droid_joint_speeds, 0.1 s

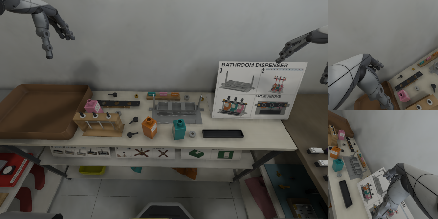R joints 86 113 -74 134 101 -49 10, 498 -394 399, 8 -5 -100, 84 54 4, 104, tips 9 -10 133, 25 112 135, 6 113 135, -11 113 131. L joints 51 75 -18 127 73 -97 55, 580 343 424, 0 0 -100, -100 0 0, 104, tips 9 10 133, 25 -112 135, 7 -113 135, -11 -113 131. Torso joints 782. Base. Head 1 51. Camera 131 1 651, 63 1 -78, 2 -100 0

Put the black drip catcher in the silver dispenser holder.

[0.00, 0.06, 0.02, 0.00, 0.21, -0.10, 0.08, 0.00, 0.000, 0.000, 0.000, 0.000, 0.000, 0.000, 0.000, 0.000, 0.000, 0.000, 0.000, 0.000, 0.00, 0.00, 0.00, 0.00, 0.00, 0.00, 0.00, 0.00, 0.000, 0.000, 0.000, 0.000, 0.000, 0.000, 0.000, 0.000, 0.000, 0.000, 0.000, 0.000, 0.000, 0.000, 0.000, 0.00, 0.00, 0.00]
